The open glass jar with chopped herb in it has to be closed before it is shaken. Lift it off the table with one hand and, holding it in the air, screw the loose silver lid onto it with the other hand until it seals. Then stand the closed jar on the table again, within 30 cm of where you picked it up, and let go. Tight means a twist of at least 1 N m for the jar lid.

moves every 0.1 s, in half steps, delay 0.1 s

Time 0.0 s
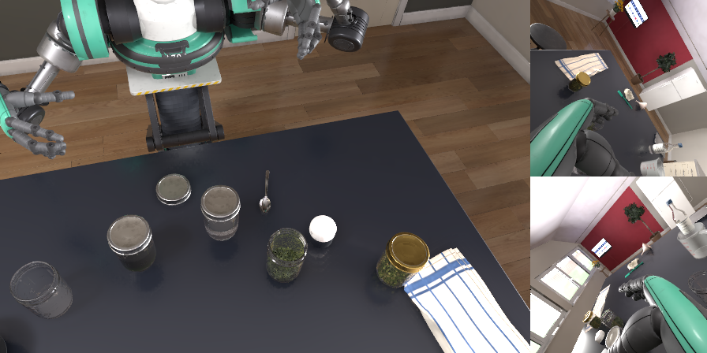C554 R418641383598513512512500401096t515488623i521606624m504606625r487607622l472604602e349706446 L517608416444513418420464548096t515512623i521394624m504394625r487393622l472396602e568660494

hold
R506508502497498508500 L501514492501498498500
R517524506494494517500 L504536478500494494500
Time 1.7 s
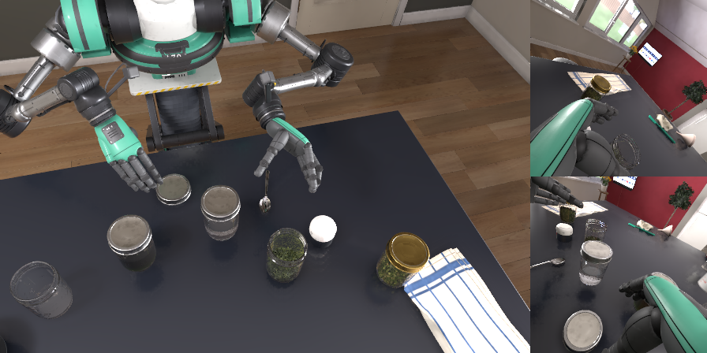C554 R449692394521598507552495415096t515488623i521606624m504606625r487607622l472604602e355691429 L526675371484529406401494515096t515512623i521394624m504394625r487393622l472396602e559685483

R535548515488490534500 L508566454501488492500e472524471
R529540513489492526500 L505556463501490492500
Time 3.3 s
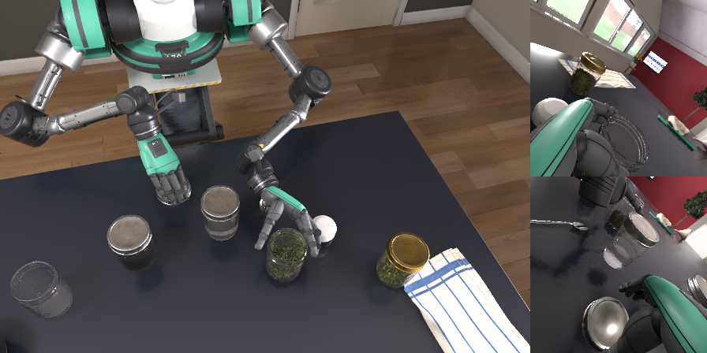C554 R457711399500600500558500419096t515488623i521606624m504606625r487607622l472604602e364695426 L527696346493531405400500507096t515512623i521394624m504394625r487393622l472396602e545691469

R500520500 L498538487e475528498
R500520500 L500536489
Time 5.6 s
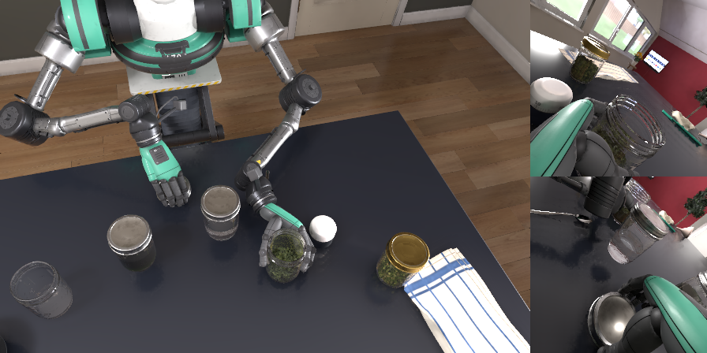C554 R457717399500600500558500419081t516501625i521597625m503597625r487592621l473591608e362697428 L527706343493531405400500507073t515501624i521413625m504412625r488410621l473409609e539697468

Rr501493500 Lt500498500i500501500m499500500r500501500l500507500
Lt500480501i500512500m500504500
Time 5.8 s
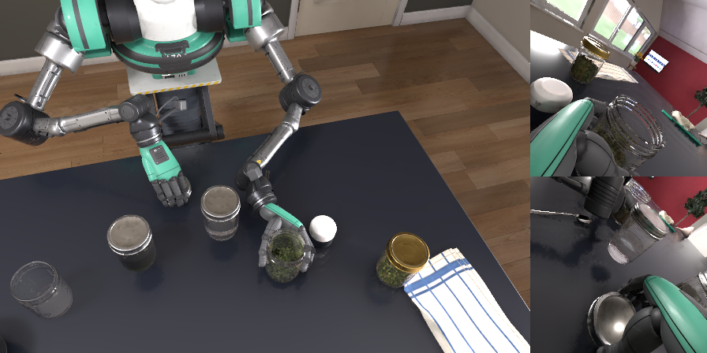C554 R457717399500600500558500419081t516500625i521596625m503597625r487592621l473591608e362697428 L527706343493531405400500508075t515502624i521411625m504413625r488409622l472411609e539697468

Lt502462498i500520499m500508499r500505500l500501500
Lt502453493i499523497m501512498r500506500l500505501
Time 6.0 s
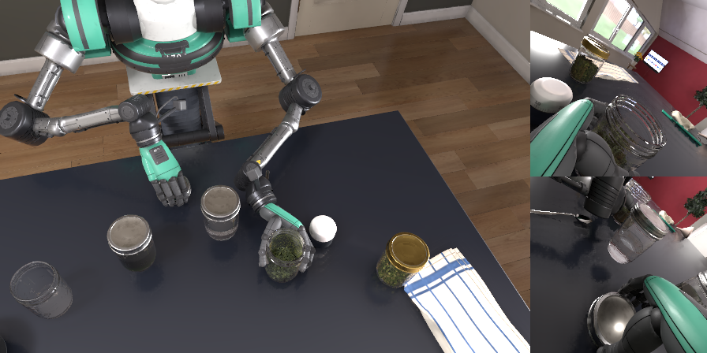C554 R457717399500600500558500418081t516500625i521596625m504597625r488592621l473591609e362697428 L527706343493531405400501508069t516498624i521415625m504413625r488411621l472413608e539697468

R502496501 L499494502t502456493i499523497m500512498r500506500l501507501
R502486501 L499470504500502500500t501457492i499526496m500515497r500507500l501506501
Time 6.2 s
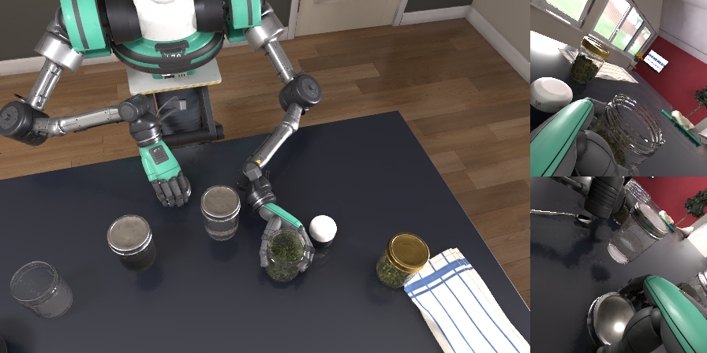C554 R457717399500600500558500418081t516500625i521596625m504597625r488592621l473591609e362697428 L527706343493531405400501508066t516496624i521415625m504413625r488411622l472413609e539697468

R503472503 L498440506500504500500l501506501
R504460506500502500500t500544494 L497410509500506500500
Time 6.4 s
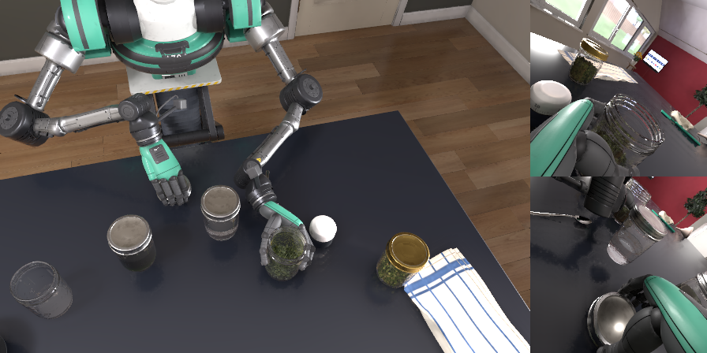C554 R457715399500600500558500418081t516500625i521596625m504597625r488592621l473591609e363697428 L527702343492531405400501508066t517496624i520415625m503414625r487412622l472413609e539697468

R504450506500504500500 L493398513500508500500e524464498
R506442506500504500500e528488480 L491392514500510500500e525460496
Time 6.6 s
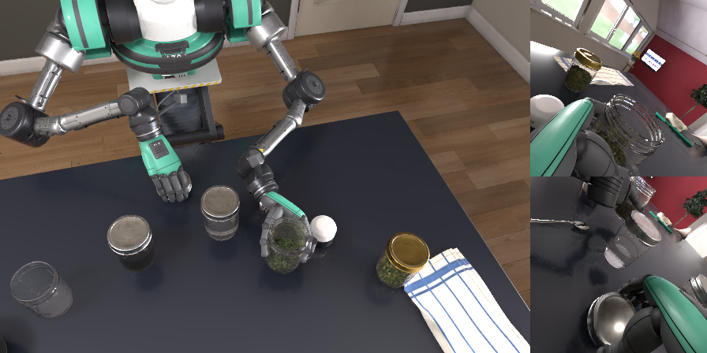C554 R458711399500600500557500418081t516500625i521596625m504597625r488592621l473591609e364695426 L526693344490531406401500511066t517496624i520416625m503414625r487412622l471414609e541695468

R508434507500504500500e533484478 L490396517500512500500e523462500
R510430508500504500500e532468471 L479406535500518500500e529472513
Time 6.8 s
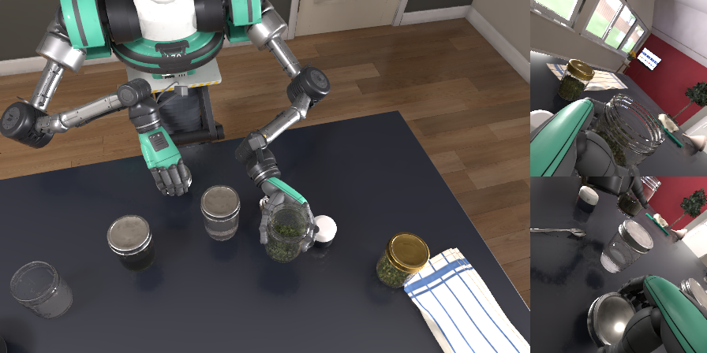C554 R458704400500600500556500417081t516500625i521596625m504597625r488592621l473591609e367694424 L525682346486531406401500515066t517496624i520416625m503414625r487412622l471414609e543691468

R512424508500506500500e525444466 L466420558500524500500t499457493m501514498l502505501e540478529
R513424511500506500500e519428464 L449450584500534500500e550490550
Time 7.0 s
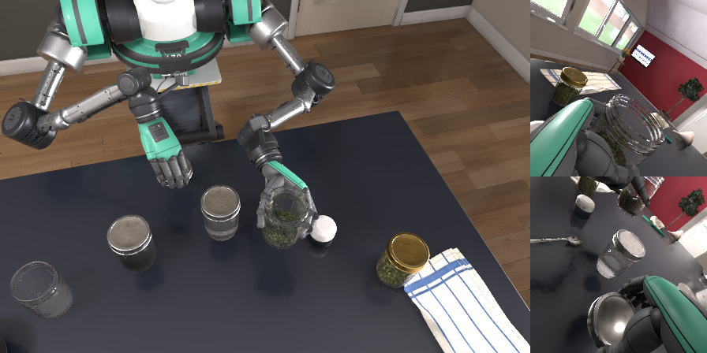C554 R460697400500600500555500416081t516500625i521596625m504597625r488592621l473591609e370691422 L522673350480531407402500521066t517496624i520416625m503414625r487412622l471414609e546688469

R513422511500506500500e516418467 L437476599500540500500e555498566
R513424511500506500500e516416474 L431496605500544500500e554500575
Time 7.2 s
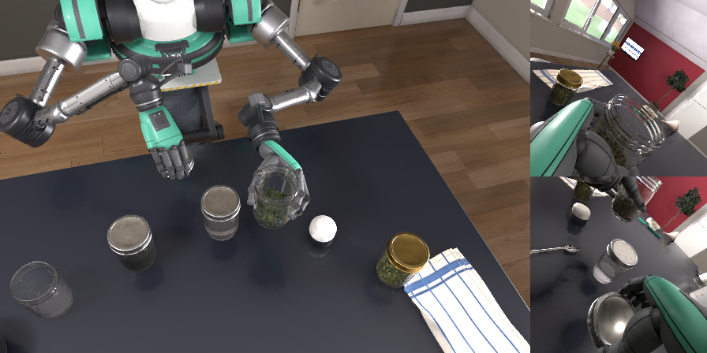C554 R461687402500600500552500415081t516500625i521596625m504597625r488592621l473591609e373679416 L514668362465531412407500537066t516496624i520416625m503414625r487412622l472413609e554686477

R514422509500506500500t499544494e516414478 L430498607500544500500e549494577
R513424511500506500500e516414485 L430502607500544500500e545488577
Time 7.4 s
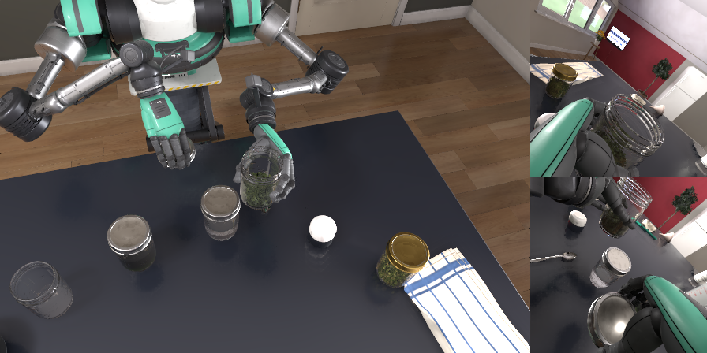C554 R462681402500600500551500414081t516500625i521596625m504597625r488592621l473591609e374675415 L508668370455531416412500548066t516496624i520416625m503414625r487412622l472413609e557686481

R515424512500506500500e516412491 L429508604500544500500e539484575
R519424513500508500500e518410496 L430520600500544500500t498457493l503505501
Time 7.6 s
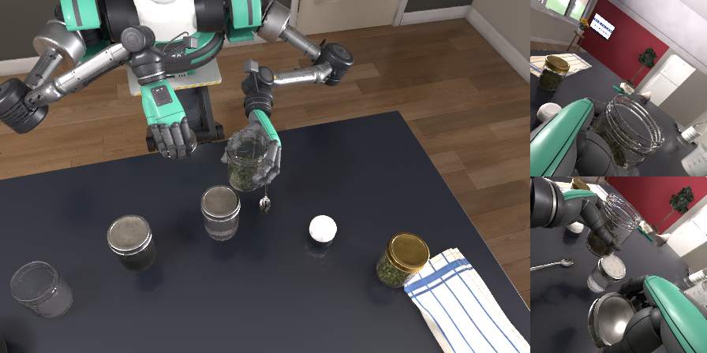C554 R464671404500600500548500412081t514500625i521596625m504597625r488592621l473591609e377661413 L498669384440531426423501563066t516496624i520416625m503414625r487412622l472413609e563684493

R521426514500508500500e518408502 L433536597502544501500
R522434516500510500500e519416507 L441556589502540501500
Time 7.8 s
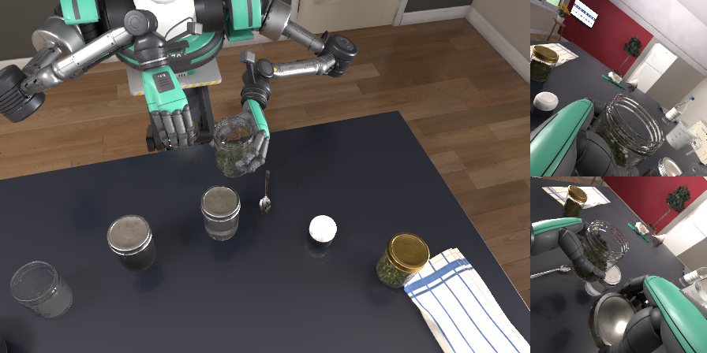C554 R466665405500600500546500411081t514500625i521596625m504597625r488592621l473591609e378656413 L493671391432531434430501572066t515496624i520416625m503414625r487412622l472413609e564684496

R522442516501510498500e519424511 L446572579502536501500
R521452514501510498500e518430515 L452582568502532501500
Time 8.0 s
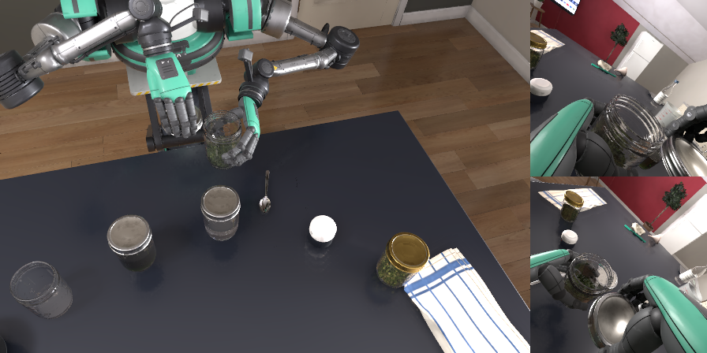C554 R469657407500600500542500409081t513500624i521595625m504597625r488592621l473591609e381643414 L485679402422531445443500582066t515496624i520416625m503414625r487412622l473413609e567682508

R519462511500508500500e514444514 L458582559500526500500
R516470510498506499500e513460511 L469566546500520500500
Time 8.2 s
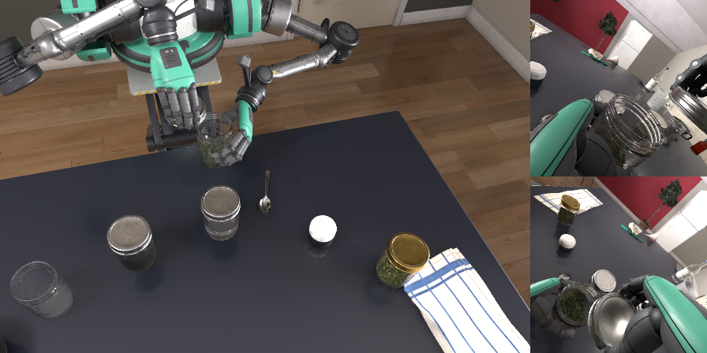C554 R471653408500600500539500408081t513500624i521595625m504597625r488592621l473591609e383637416 L480688409417531453451501587066t515496624i520416625m503414625r487412622l473413609e567683513

R510478508498504499500t503545495i499474500e507472509 L478546532502514501500
R504490506e502486505 L490524517502508501500i501525497l501505501
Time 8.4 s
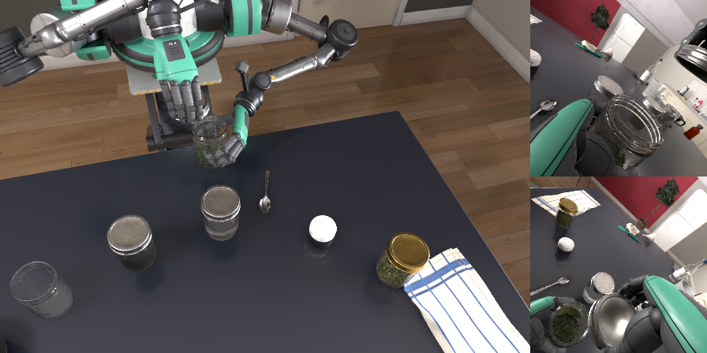C554 R472651409500600499538499407081t513500625i521595625m504597625r488592621l473591609e384635416 L478693412415531457455500589066t515496624i520416625m503414625r487412622l473413609e567683514

hold
hold
